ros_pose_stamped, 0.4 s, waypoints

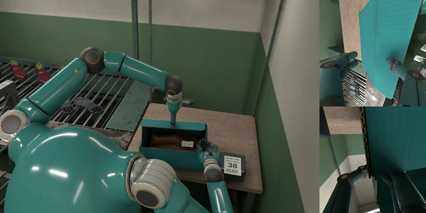R 554 -272 902, 92 39 -7, -40 92 0, 0, tips 0 -9 144, 12 5 146, -12 6 146. L 499 -134 1058, 46 10 -88, -86 -20 -47, 65, tips 0 40 145, 12 -43 147, -12 -43 146. Base. Camera -460 -444 1756, 78 31 -55, 38 -93 1
right_pose: {position: {x: 0.5545, y: -0.2717, z: 0.9024}, orientation: {x: -0.148, y: 0.716, z: 0.137, w: 0.669}}
right_gripper: {position: 0.0000}
right_thumb: {thumb_x: 0.0000, thumb_y: -0.0091, thumb_z: 0.1444}
right_index: {index_x: 0.0115, index_y: 0.0051, index_z: 0.1457}
right_middle: {middle_x: -0.0115, middle_y: 0.0057, middle_z: 0.1457}
left_pose: {position: {x: 0.4989, y: -0.1344, z: 1.0584}, orientation: {x: -0.760, y: 0.604, z: -0.154, w: 0.186}}
left_gripper: {position: 0.0654}
left_thumb: {thumb_x: 0.0000, thumb_y: 0.0397, thumb_z: 0.1449}
left_index: {index_x: 0.0115, index_y: -0.0426, index_z: 0.1467}
left_middle: {middle_x: -0.0115, middle_y: -0.0428, middle_z: 0.1464}
base: {forward: 0.0000, left: 0.0000, turn_left: 0.000}

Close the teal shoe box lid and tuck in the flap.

right_pose: {position: {x: 0.5548, y: -0.2716, z: 0.9054}, orientation: {x: -0.148, y: 0.715, z: 0.138, w: 0.669}}
right_thumb: {thumb_x: 0.0000, thumb_y: 0.0081, thumb_z: 0.1353}
right_index: {index_x: 0.0115, index_y: -0.0079, index_z: 0.1390}
right_middle: {middle_x: -0.0115, middle_y: -0.0082, middle_z: 0.1390}
left_pose: {position: {x: 0.4985, y: -0.1345, z: 1.0463}, orientation: {x: -0.759, y: 0.604, z: -0.154, w: 0.188}}
left_gripper: {position: 0.0760}
left_thumb: {thumb_x: 0.0000, thumb_y: 0.0503, thumb_z: 0.1453}
left_index: {index_x: 0.0115, index_y: -0.0427, index_z: 0.1467}
left_middle: {middle_x: -0.0115, middle_y: -0.0432, middle_z: 0.1464}
base: {forward: 0.0001, left: -0.0002, turn_left: 0.000}
